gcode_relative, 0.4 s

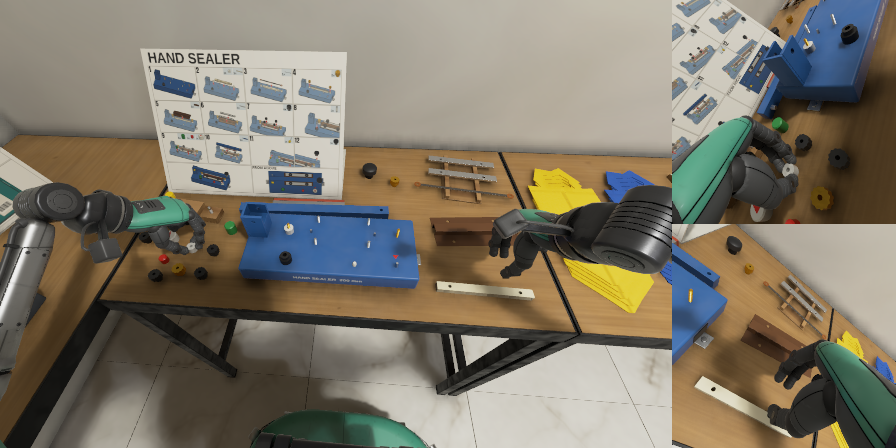R 415 -250 79, -9 0 -100, 99 -5 -9, 27, tips 15 26 124, 24 68 125, 7 67 125, -10 40 66, -22 39 59. L 443 326 28, 0 0 -100, -77 64 0, 8, tips 16 -34 124, 24 -58 125, 6 -56 125, -10 -40 63, -21 -40 57. Base. Head 4 43. Camera 151 7 495, 61 6 -79, 8 -100 -1

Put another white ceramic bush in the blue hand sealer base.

T1 G91 G1 X-14.1 Y7.4 Z-23.4 A0.3 B1.1 C1.0 S27.2
T1 M100 (middle) 0.2 1.1 0.3
T2 G91 G1 X0.0 Y0.1 Z6.2 A0.0 B0.0 C0.0 S0.0
T2 M100 (index) -0.6 1.2 -0.1
T2 M100 (middle) 0.0 0.9 -0.4
T2 M100 (ring) 0.1 0.1 -2.9
T2 M100 (little) -0.4 -0.1 -2.1
